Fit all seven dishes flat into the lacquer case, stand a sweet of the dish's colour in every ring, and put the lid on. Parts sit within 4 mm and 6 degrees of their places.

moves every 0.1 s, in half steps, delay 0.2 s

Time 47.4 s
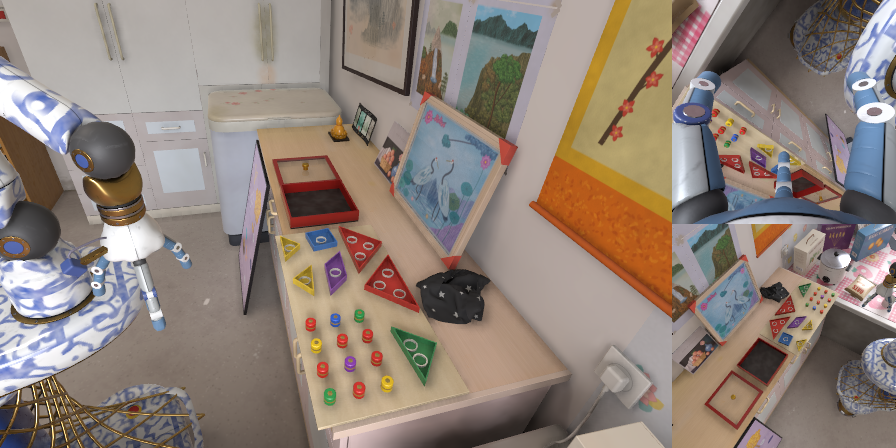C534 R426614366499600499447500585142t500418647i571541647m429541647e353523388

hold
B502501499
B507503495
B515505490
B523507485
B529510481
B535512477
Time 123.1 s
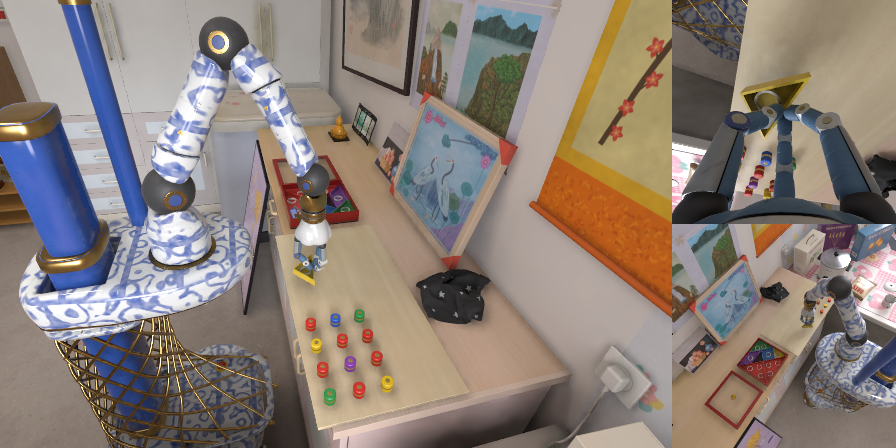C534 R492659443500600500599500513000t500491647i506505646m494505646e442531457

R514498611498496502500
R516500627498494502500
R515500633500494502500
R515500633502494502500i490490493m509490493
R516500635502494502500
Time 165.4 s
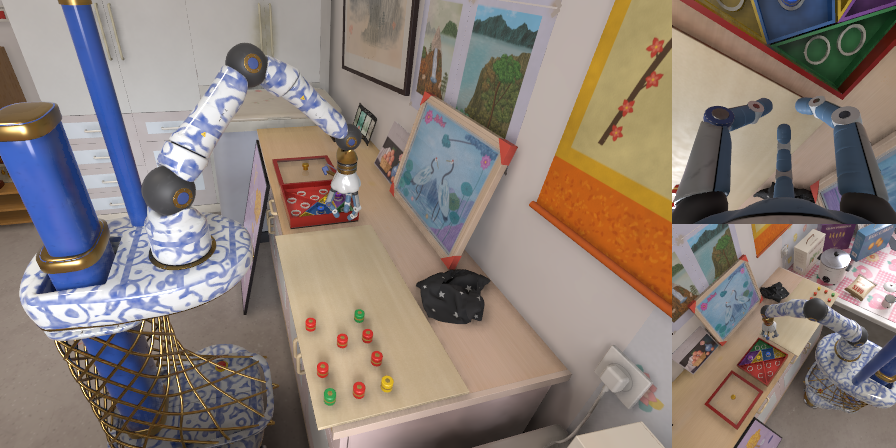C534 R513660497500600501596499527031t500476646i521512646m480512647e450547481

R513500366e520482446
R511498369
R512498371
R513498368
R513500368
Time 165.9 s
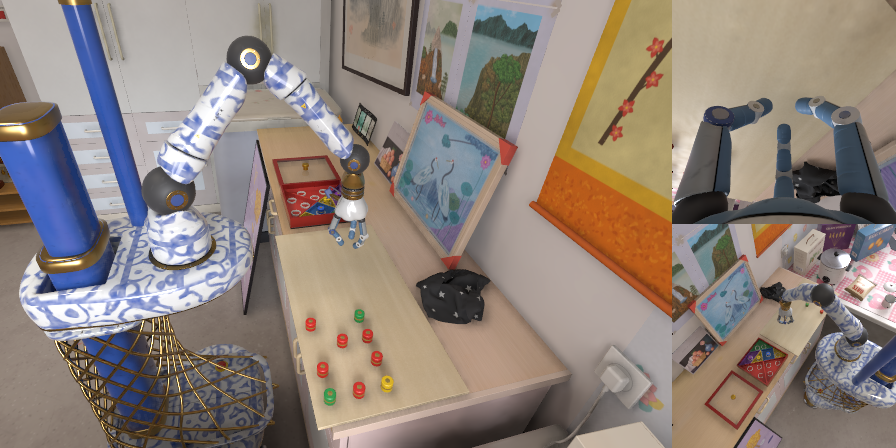C534 R516660461500600501596500527031t500476646i521512646m480512647e456542465

R513502368
R513506366498500498500
R512508371
R510510385e529518453
R509510403
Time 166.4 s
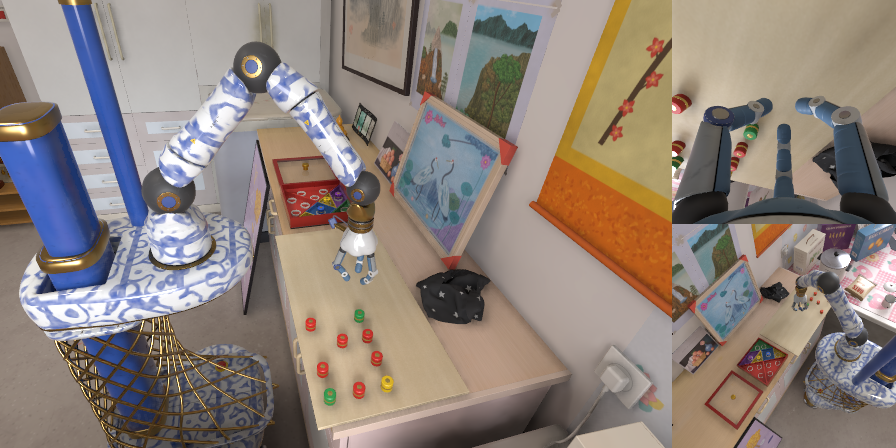C534 R520661425501600500596499527031t500476646i521512646m480512647e464543449

R505510432
R504508461
R501504484
hold
R500500500
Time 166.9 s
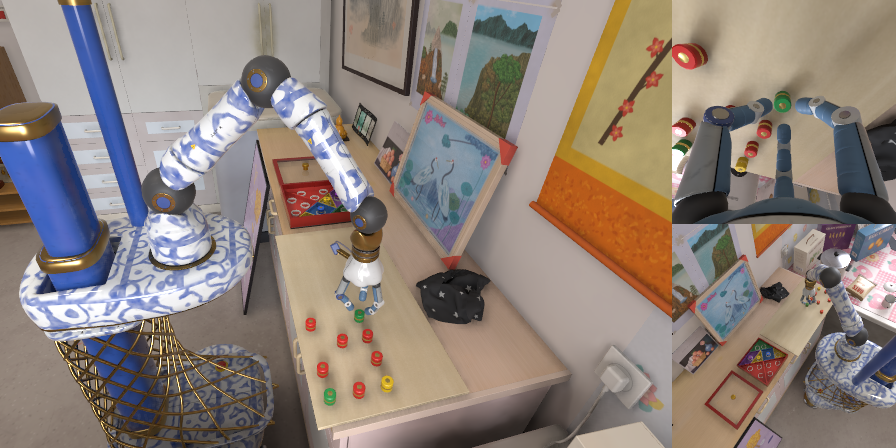C534 R521663409501600500596499527031t500476646i521512646m480512647e468547441

hold
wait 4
R498504502
R496510503
R498518502500500502500
R498522500
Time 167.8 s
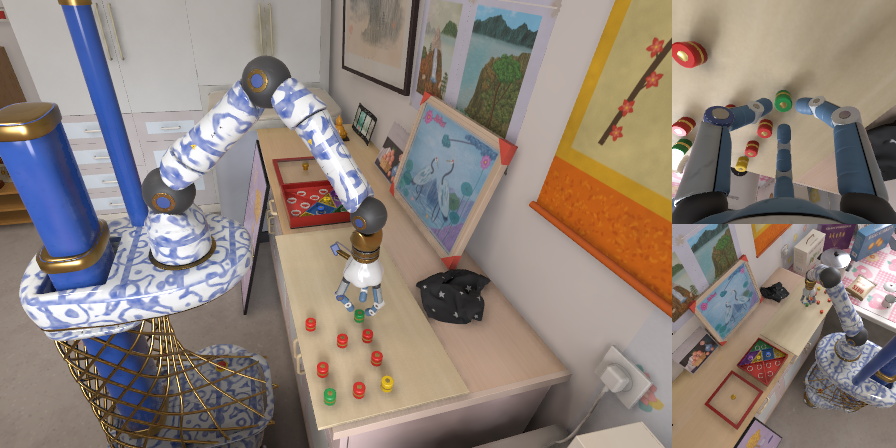C534 R521664410501600500596499527031t500476646i521512646m480512647e469547441

R500524500
R500518500
R500510500
hold
hold
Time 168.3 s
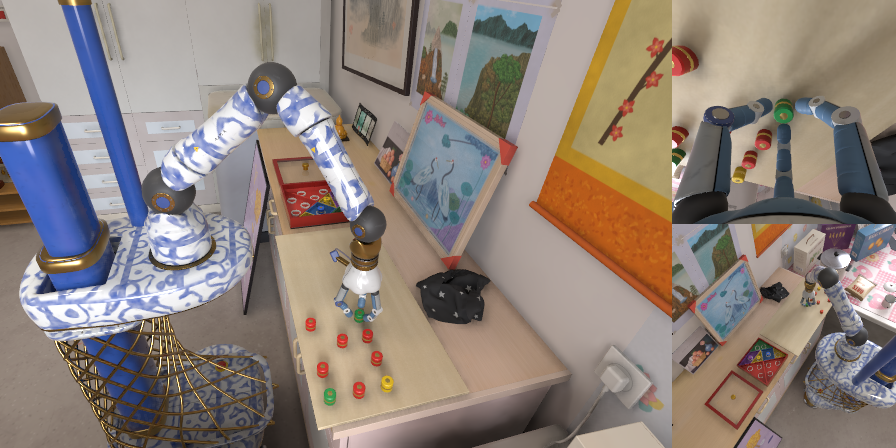C534 R521669410500600500596500527031t500476646i521512646m480512647e471550441

hold
Rt500505500i496498500m505497500
hold
Rt500505500i496498500m505497500
Rt500505500i496498500m505497500
Rt500501500i496498500m501499499
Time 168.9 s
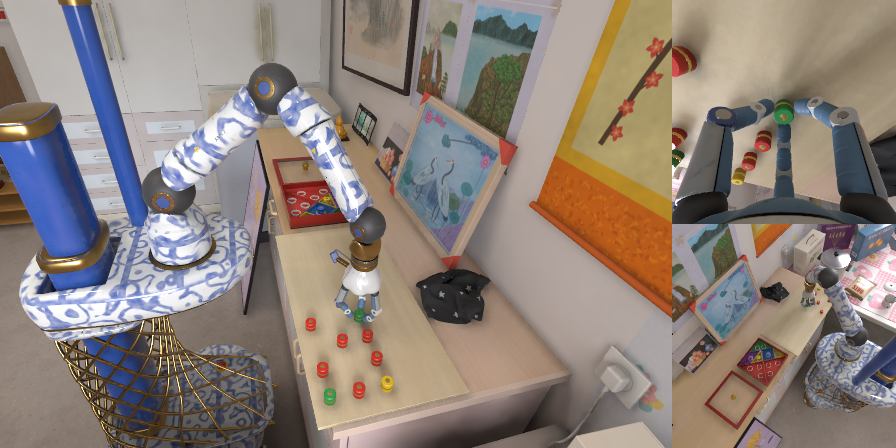C534 R521669410500600500596500527024t500480647i518510647m483510647e471550441

Rt500502499i497498499m504497498
Rt500506497i492495496m509494495
Rt500509496i491495495m512494494
R500494500
R500484500m510495495
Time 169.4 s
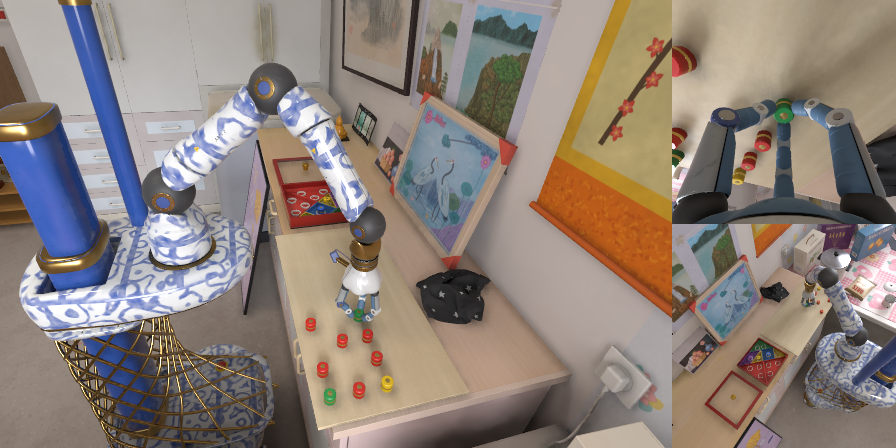C534 R521669410500600500596500527020t500481647i516509647m484509647e471550441

R500466500m510494495
R500444500t500507497
R500442510
R498458529t500508497i490494495
R497480557t500509496i489494494m512493494
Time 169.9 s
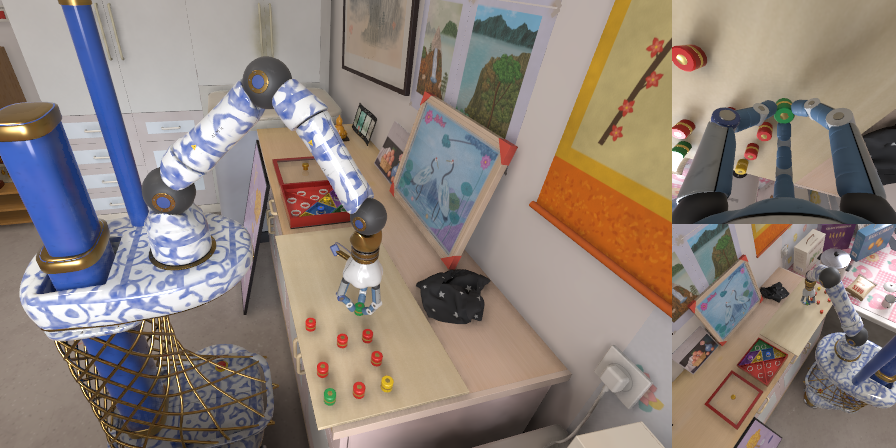C534 R521660410500600500596500527020t500482646i516509646m485509647e466544442

R494494592t500507496i491495495m510494495
R492500617t500507497
R493500631e476494565
R492500639e477498569
R492500637
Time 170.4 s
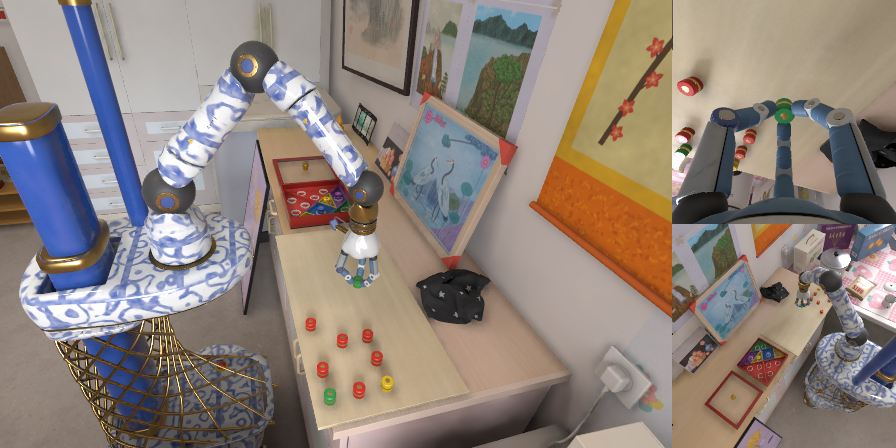C534 R519657432500600499596500527020t500482646i516509646m485509647e460541454

R492502637
R492502639t500509496i490494495m512493494
R492500641t500510495i488493494m513493493
R492500639t500511495i488492494m514492493
R491500635
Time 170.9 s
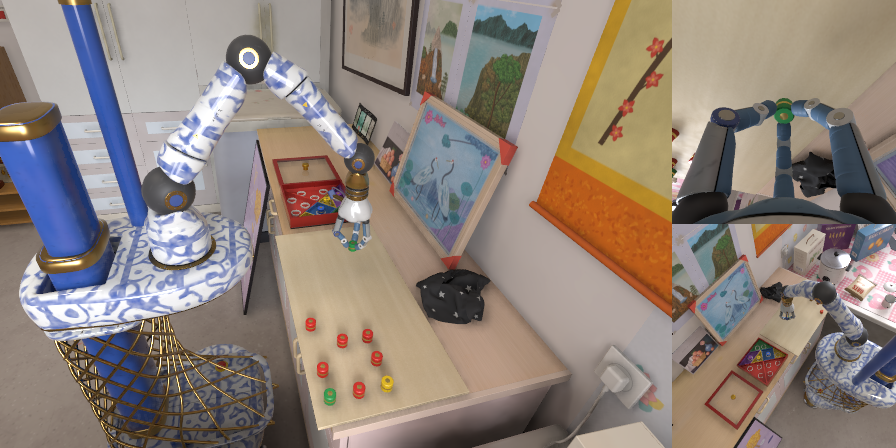C534 R517657470500600499596500527020t500482646i516509646m485508647e454543471

R492502639e484530563
R494502639m513492493
R494504639
R493506631
R493510619
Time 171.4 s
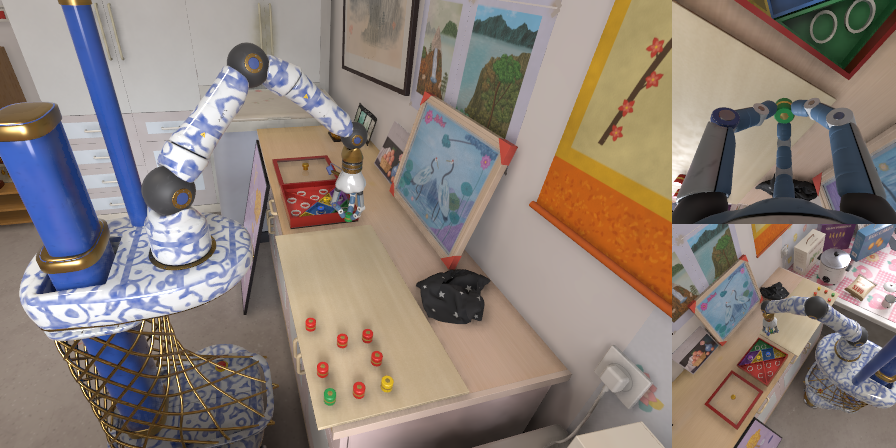C534 R516657507500600499596500527019t500482646i516509646m485509646e450552487

R495508594
R497508559
R499504531
R500502510t500509496i489494494m511493494
Rt500507497i491495496m509494496
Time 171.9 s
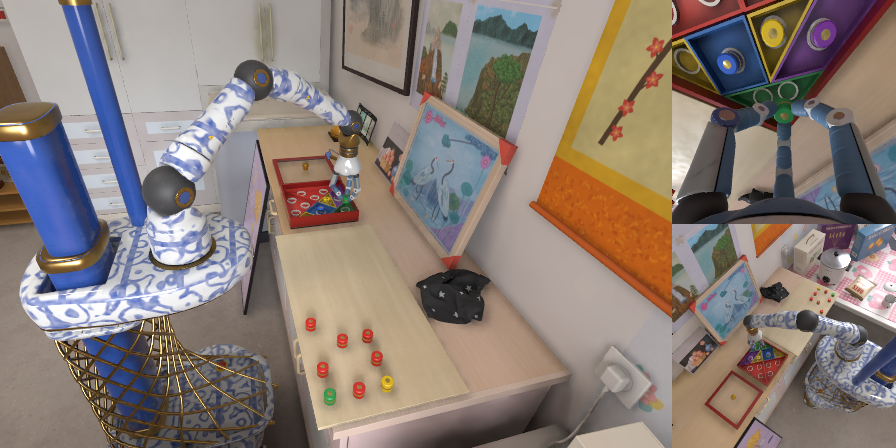C534 R514659531500600499596500527019t500482646i516509646m485509646e451561496

R502500498502500500500
hold
Rm509494495
hold
hold
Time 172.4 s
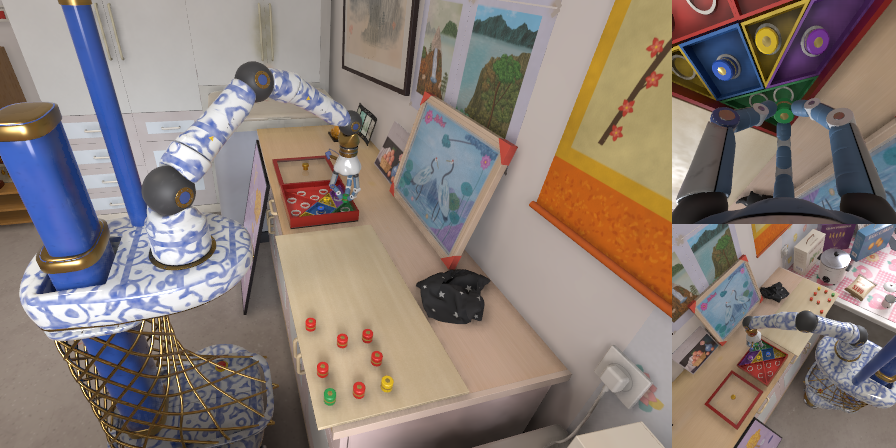C534 R514660532500600500596500527020t500482646i516509646m485509647e451561496

hold
hold
R500502498
R500504498
R500510498
R502518498
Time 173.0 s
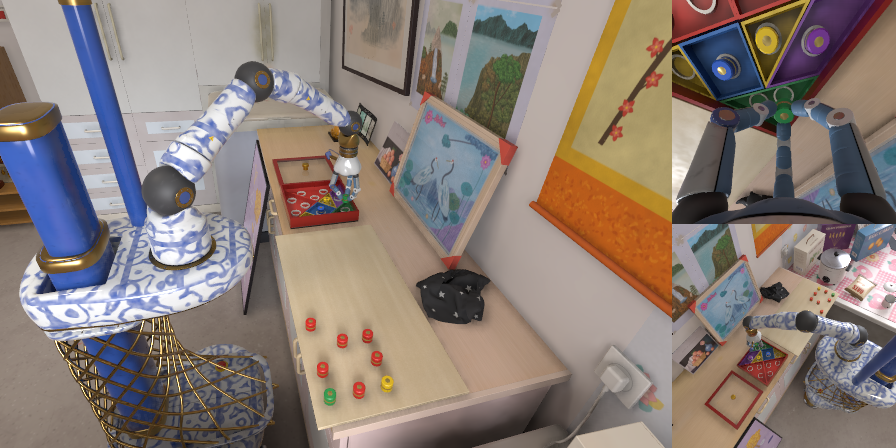C534 R514660532500600500596500527020t500482646i516509646m485508647e451561496

R502524498
R500526498
R500526498
R500522500
R500514500
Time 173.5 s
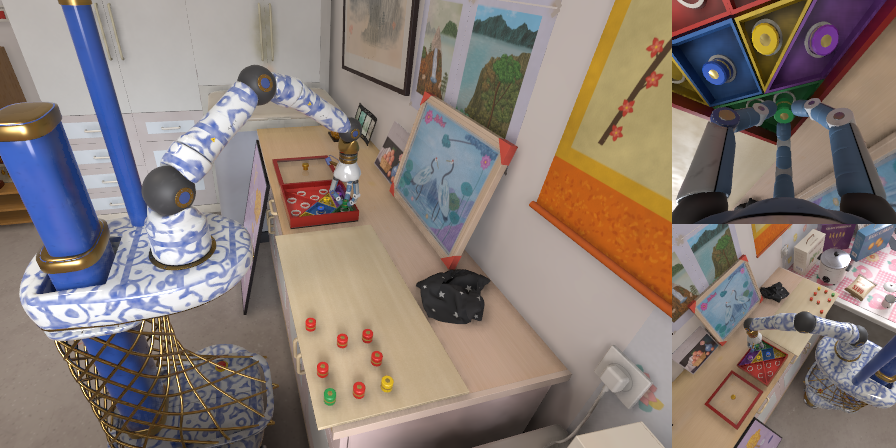C534 R515666532500600500596500527020t500482646i516509646m485508647e452563497

R500506500
hold
hold
Ri492494495
hold
Rt500505498i494495497m507496497
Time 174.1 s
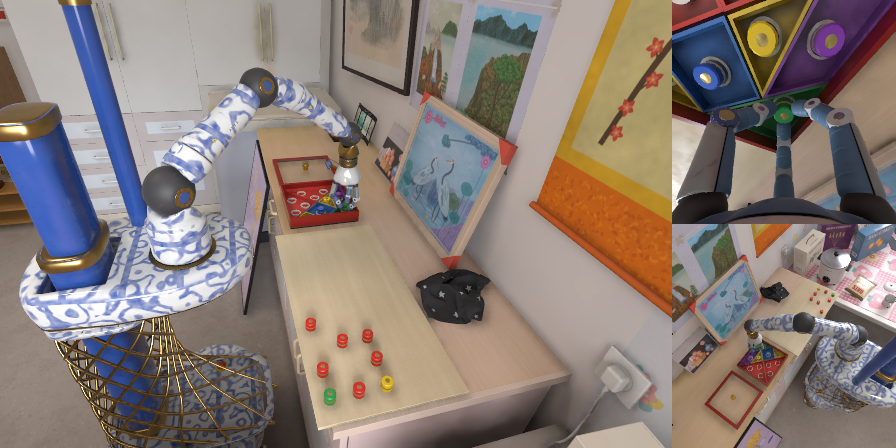C534 R515668532500600500596500527020t500482646i516509646m485508647e453564497

Rt500502499i498499499m502499499
Rt500499500i500501500m499500500
Rt500499500i501501500m499501500
Rt500498500i501501500m498501500
Rt500498500i502501500m498501500
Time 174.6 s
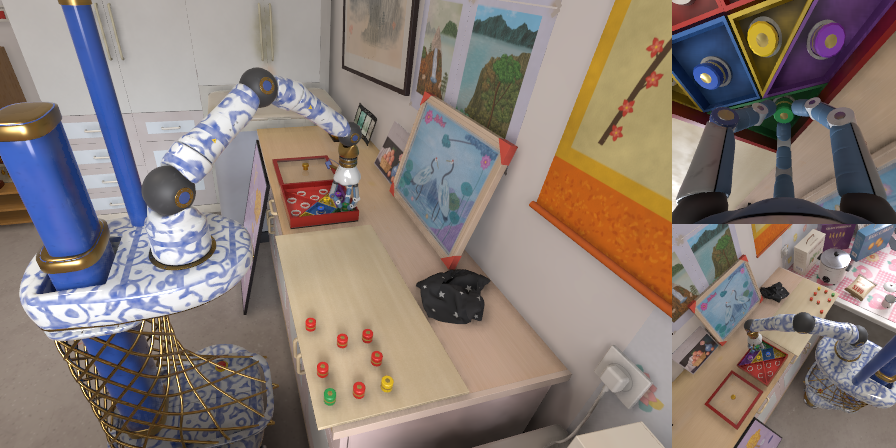C534 R515668532500600500596500527022t500480646i517510646m484509647e453564497

Rt500497500i503502500m497501500
Ri502501500m496502500
Rm497502500
hold
R500498498
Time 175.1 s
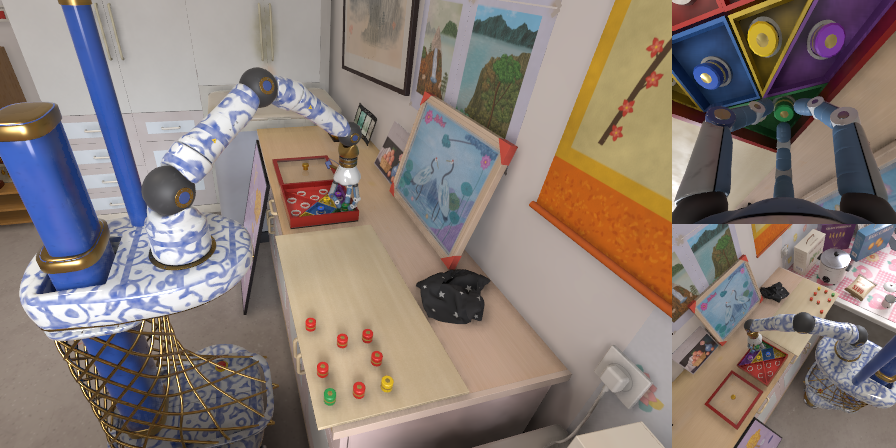C534 R515668532500600500596500527029t500477647i520511646m480511647e453564497

R500488498
R500476500
R500464500
R499460496
R501472484t500499500e491484493
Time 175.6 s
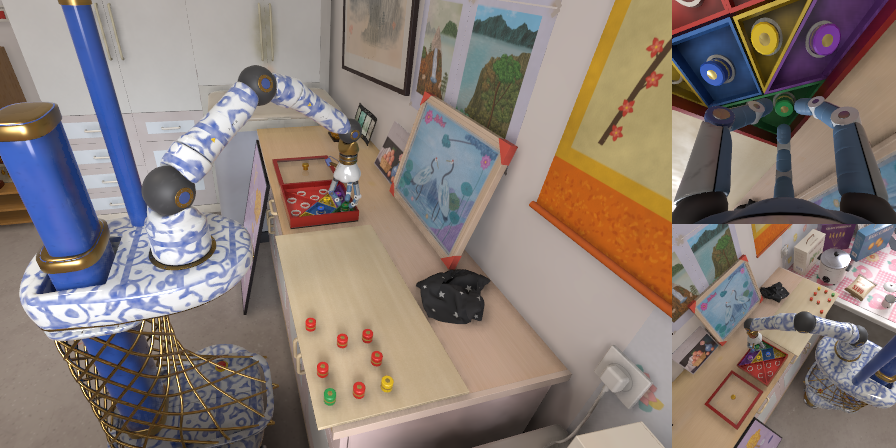C534 R515664531500600500596500527030t500477647i520511646m479512647e452562496

R504490463500498500500
R509498430500492500500i501501501
R512500397498490500500
R514498374498490500500
R515498366500488500500
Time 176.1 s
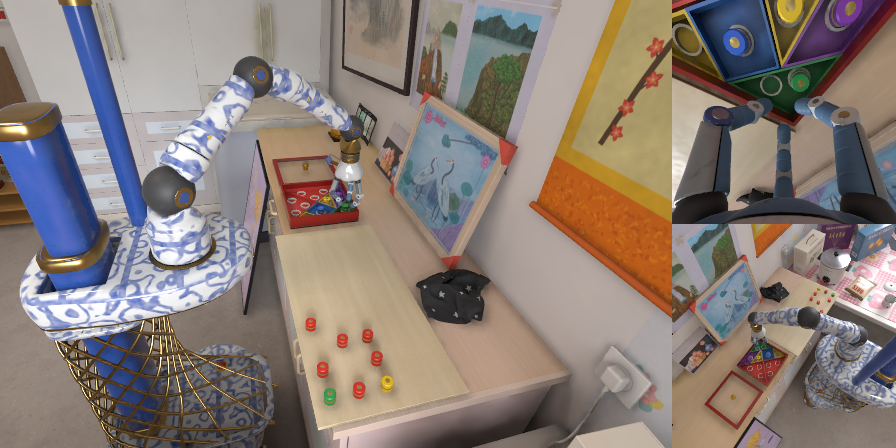C534 R516660517501600500595499531032t500476647i521512647m479512647e452555490

R514498360500488500500
R514500360498488500500
R514500362498488500500e520480446
R516500362498488502500
R517498364498488500500
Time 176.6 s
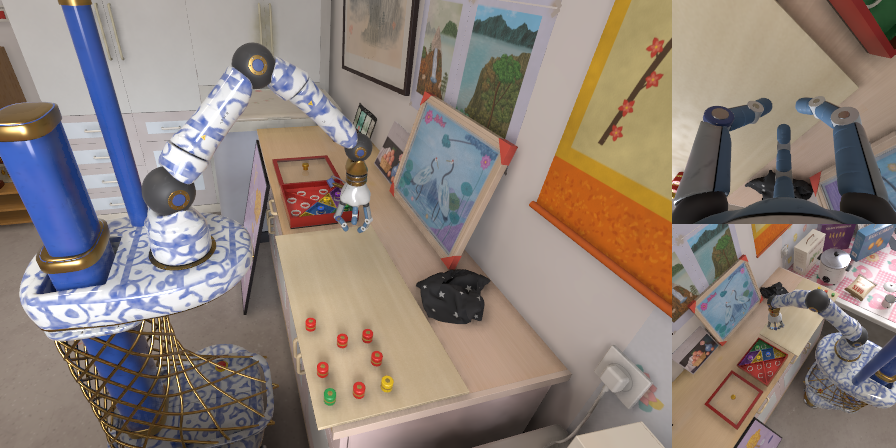C534 R520660480501600500591499542032t500476647i521512647m479512647e457546472

R516500362498488500500
R514500360498488500500
R516498362498488500500
R516498362498488500500
R516500360500488500500
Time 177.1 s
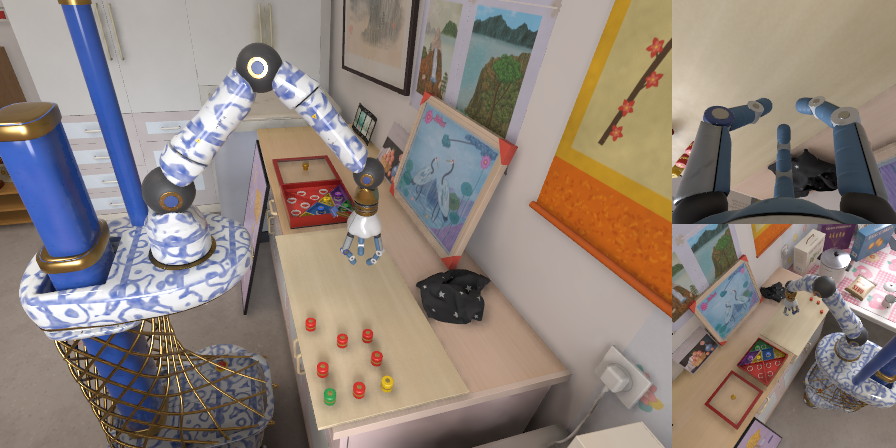C534 R524660442500600500585500552032t500476647i521512647m479512647e463544455

R516500360500488500500e526516435
R516500360498488498500
R517500364498488498500
R516500362498488500500
R514504362500488500500
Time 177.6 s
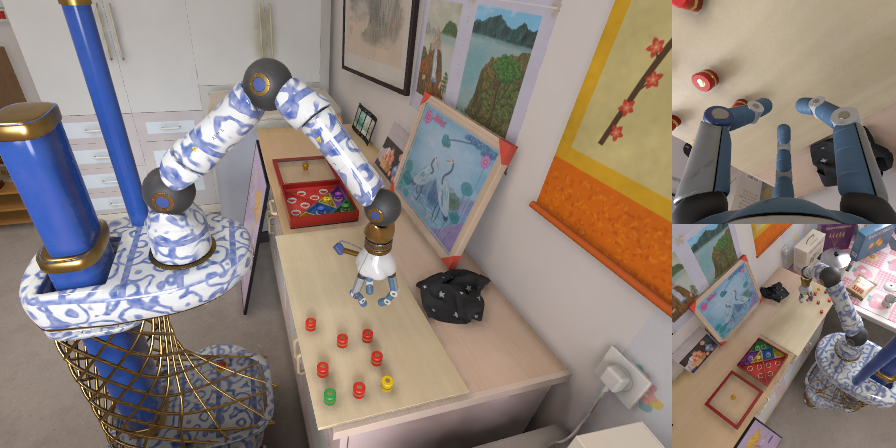C534 R528660405500600500579500561032t500476647i521512647m479512647e470549436

R515508364500488498500
R514510372498488498500
R513512393498490498500e519548440
R510512421500494498500
R505510455500496498500
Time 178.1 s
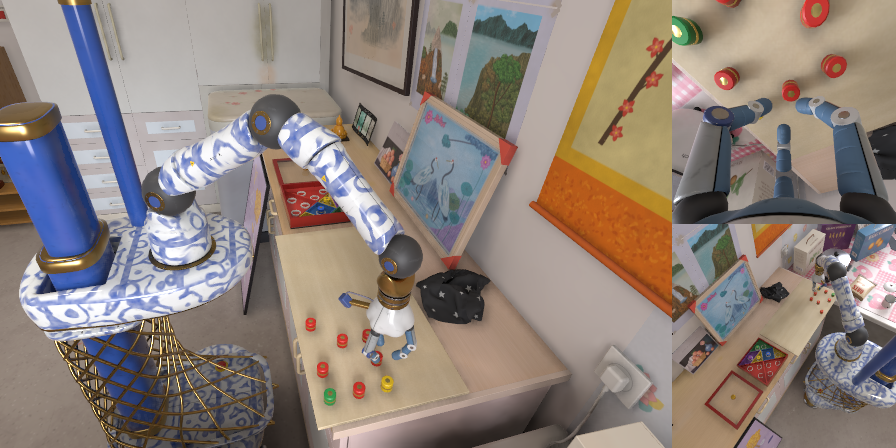C534 R532662370499600500572500570032t500476647i521512647m479512647e476561415

R503504481
R501502496
hold
hold
hold
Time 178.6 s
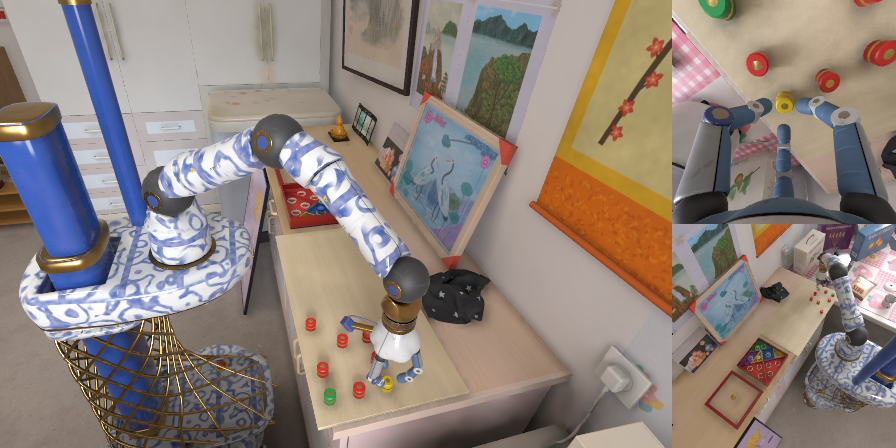C534 R532664364500600500570500571032t500476647i521512647m479512647e477564411

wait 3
R498502502
R498508502498500500500
R498516502
R498522500
R500522500
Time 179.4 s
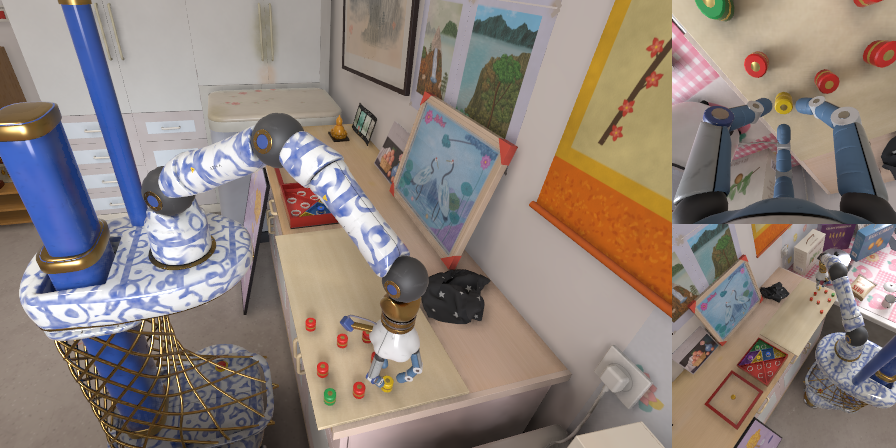C534 R532665364500600499570500571032t500476647i521512647m479512647e478564412

R500516500
R500510500
hold
hold
hold
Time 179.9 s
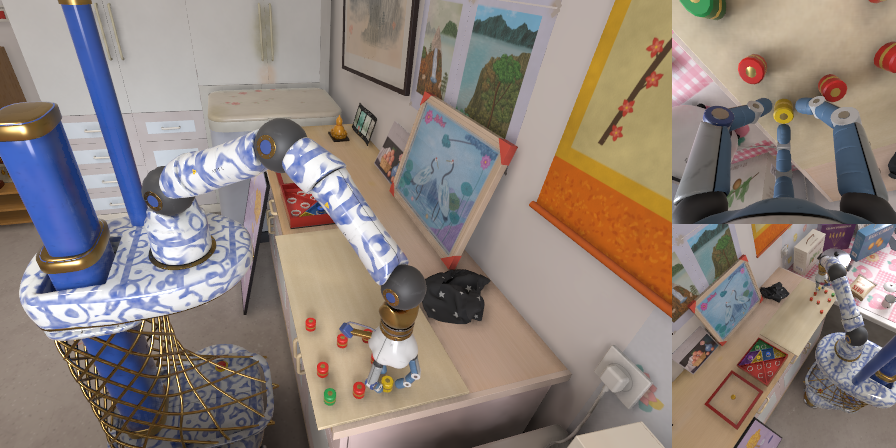C534 R532669364500600499570500571032t500476647i521512647m479512647e478566411

Rt500505500i495497500m505497500
hold
Rt500505500i495497500m505497500
Rt500505500i494497499m505497499
Rt500501500i498499499m502499499
Rt500504498i493496497m507496497
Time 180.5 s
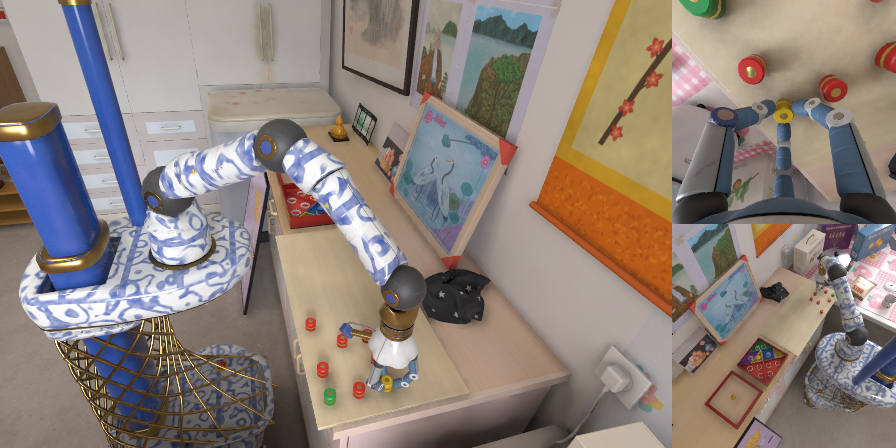C534 R532669364500600499570500571022t500481647i516510647m483509647e478566411

Rt500508496i488493494m512493494
Rt500511495i485491492m515492492
R500494500
R500484500i486492492
R500468500t500510495m513493493
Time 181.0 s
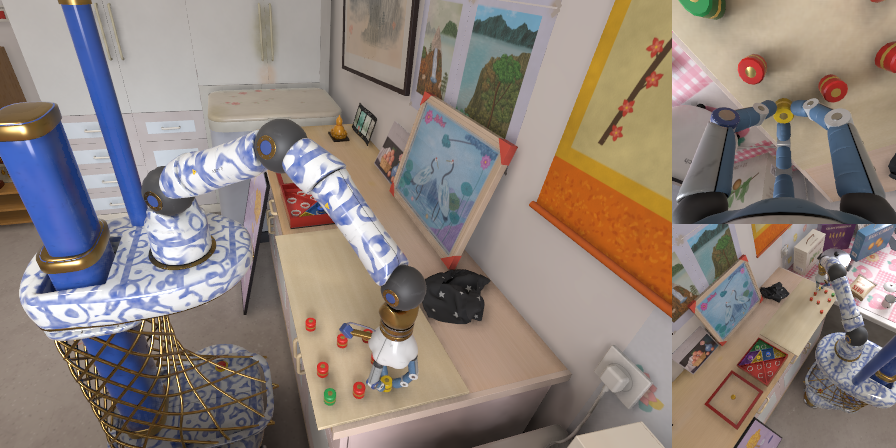C534 R532669364500600499570500571019t500482646i515509647m485508646e478566411

R500446500
R497442509
R491458522
R483478547
R474490577
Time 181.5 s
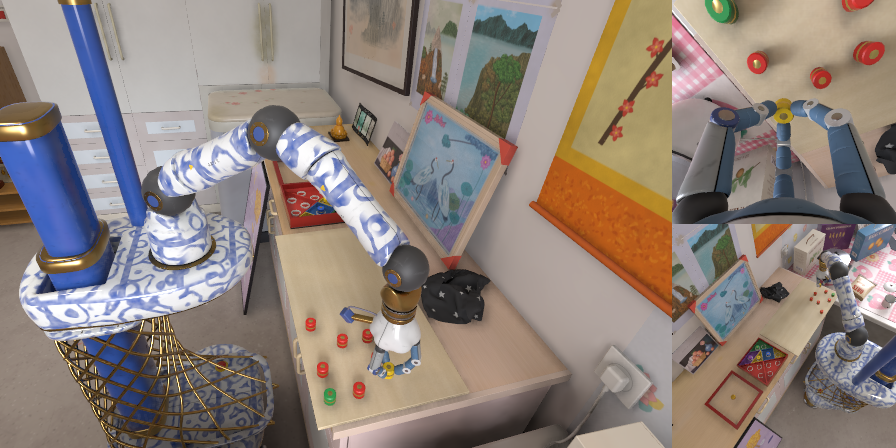C534 R532658366500600499571500571019t500482646i515509647m485508646e475559414

R464496603
R458498618e469448572
R457500624
R457500626
R457498626500500502500
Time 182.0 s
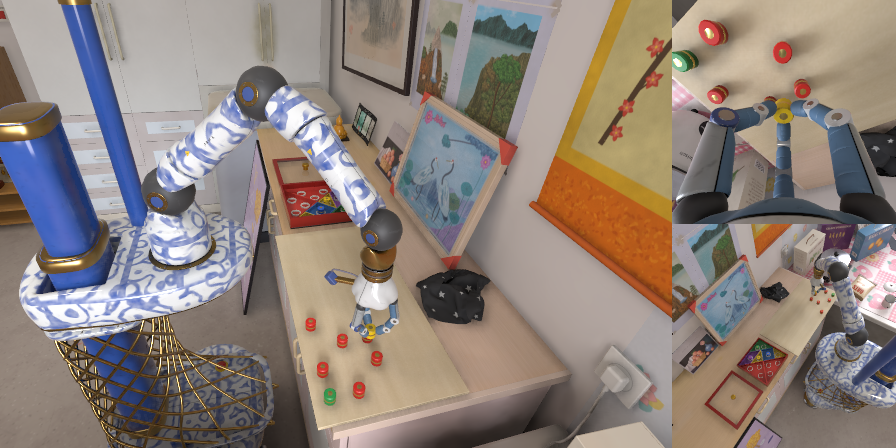C534 R522656394501600499570500571019t500482646i515509647m485508646e467545430

R455498627
R456500629
R456500629
R457500626
R457500624500500502500
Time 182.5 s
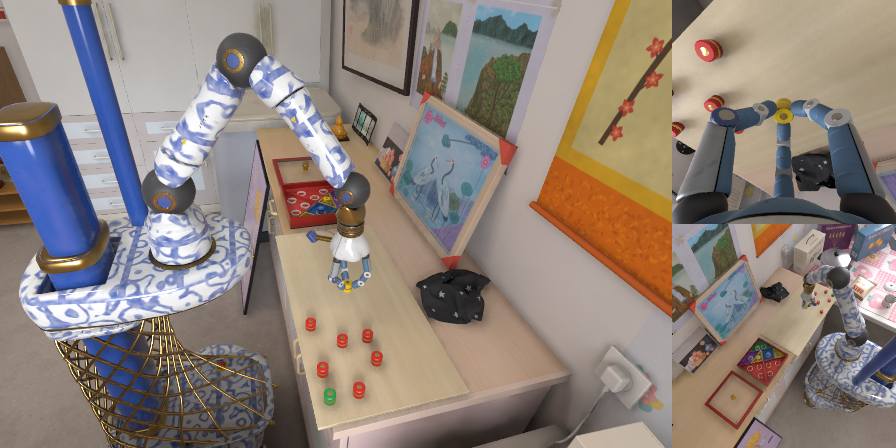C534 R511656428501600498570501571019t500482646i515509647m485508646e455536446

R457500626
R455498627e462492553
R455498627500498500500e464494552
R457500626
R457500626
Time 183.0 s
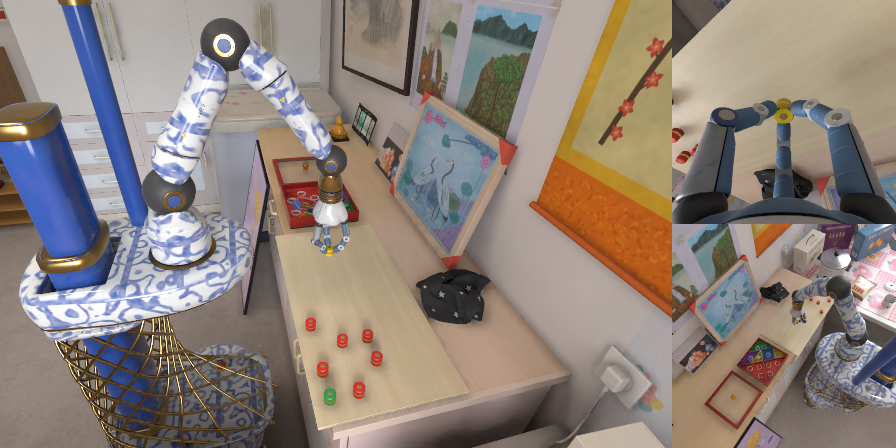C534 R499656462501600497570501571019t500482646i515509647m485508646e444533459

R457502626
R457502626
R457504626
R460506618
R464508605500500500500
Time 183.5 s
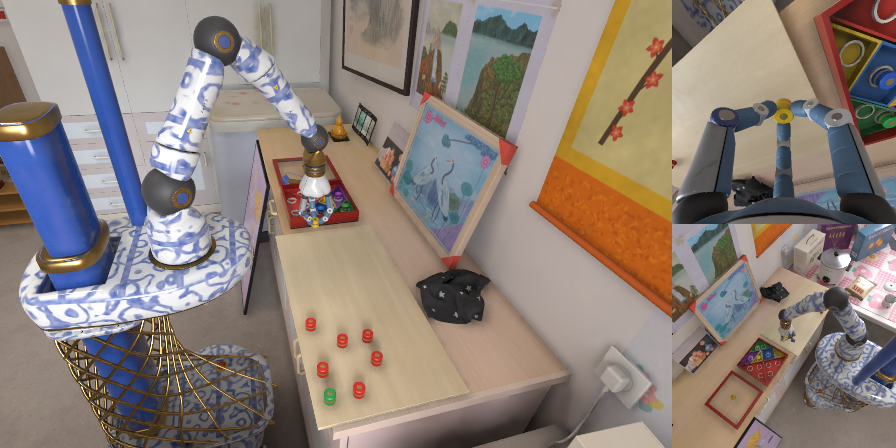C534 R488657496501600497570502571019t500482646i515509647m485508646e438535473

R473508581
R484506551
R492504524
R497502507
hold
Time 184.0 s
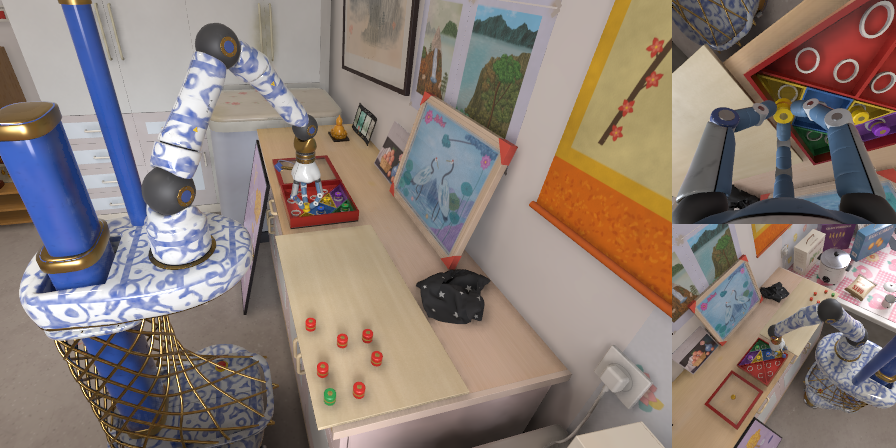C534 R482659515501600496570502571019t500482646i515509647m485508646e435539482

hold
hold
hold
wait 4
R502502500
R502504502
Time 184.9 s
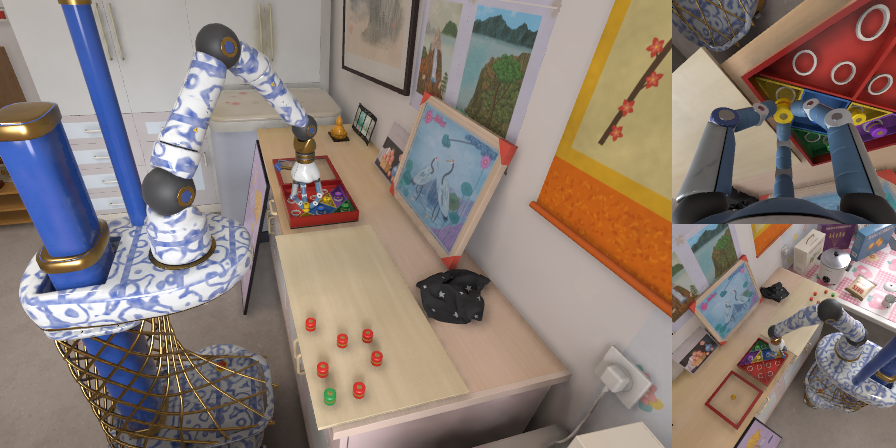C534 R482659515501600497570502571019t500482646i515509647m485508646e435539481

R504512501
R504520501
R502524502e506514515
R500526500e505514515
R500526500e506514513
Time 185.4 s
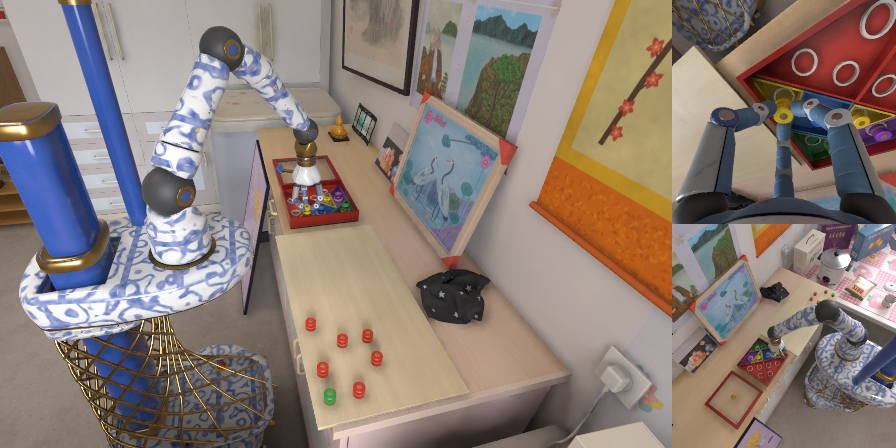C534 R483663516501600496570502571019t500482646i515509647m485508646e437541484

R502522498e508512511
R500514500
R500508500
hold
R500500500
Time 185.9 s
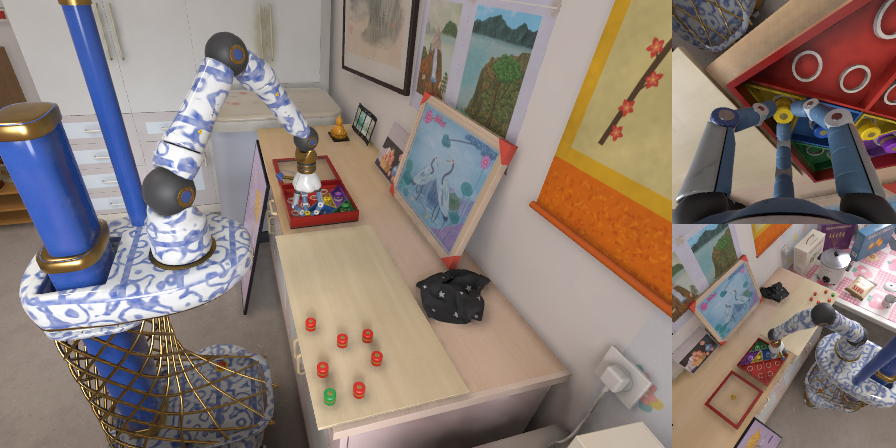C534 R483668516501600497570502571019t500482646i515509647m485508646e438544486

hold
hold
Rt500508497i490493495m510494495
Rt500503499i497498498m503498498
Rt500499500i501500500m499500500
Rt500499500i501501500m499501500
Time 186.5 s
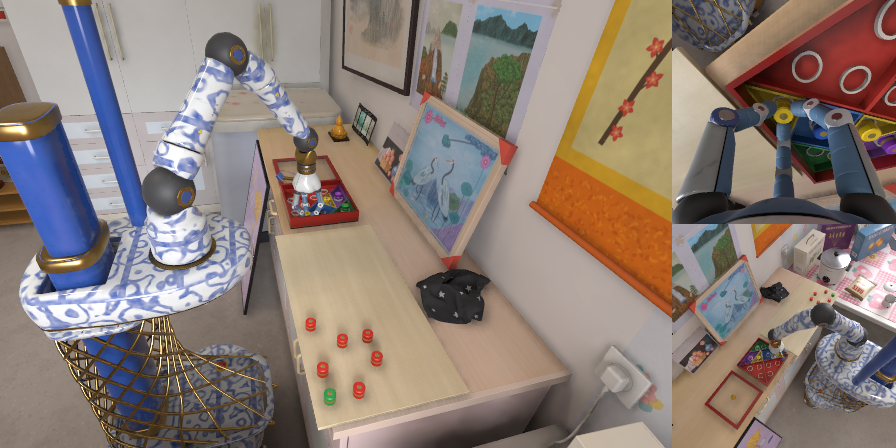C534 R483668516501600497570502571020t500482646i515509647m484508646e438544486

Rt500498500i501501500m499501500
Rt500498500i502501500m498501500
Rt500497500i503502500m497502500
Ri503502500m497502500
hold
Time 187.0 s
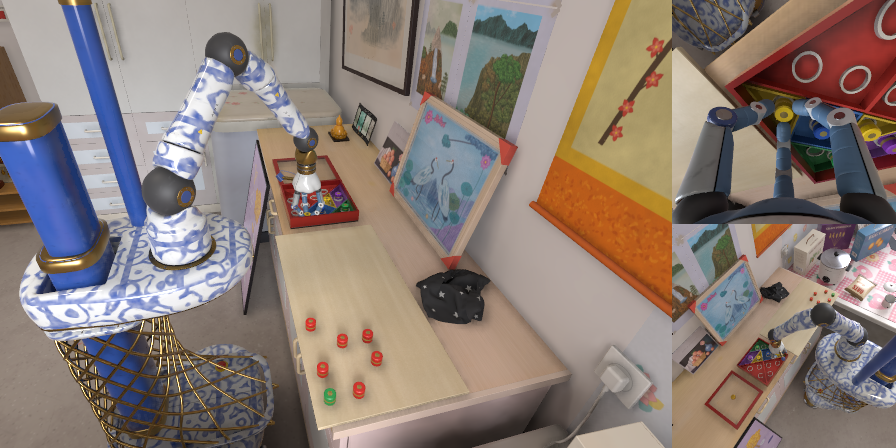C534 R483668516501600497570502571027t500478647i518510647m482510647e438544486

hold
R500498500
R500488498
R500478498
R500466500
R500462498
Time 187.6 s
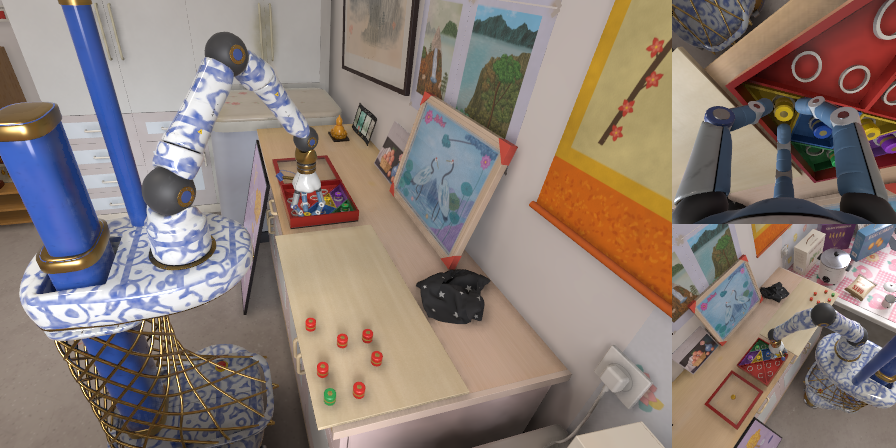C534 R483666515501600497570501571031t500477647i520512647m480512647e437543485

R502474488t500499500
R505490471
R509498440
R512498409
R516500384
